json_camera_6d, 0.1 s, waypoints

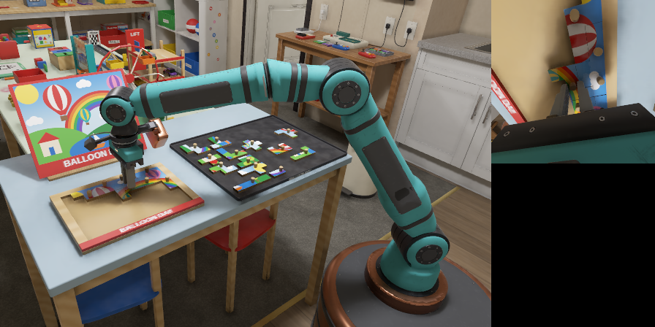R -325 50 1064, -6 86 51, -64 -42 65, 18. Camera 1422, 6 -86 -50
{"arm": {"position": [-0.325, 0.050, 1.064], "rotation": [-0.769, 0.284, -0.572, -0.636, -0.423, 0.645], "gripper": 0.018}}

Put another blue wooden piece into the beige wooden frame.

{"arm": {"position": [-0.308, 0.022, 1.055], "rotation": [-0.775, 0.277, -0.568, -0.629, -0.423, 0.652], "gripper": 0.022}}
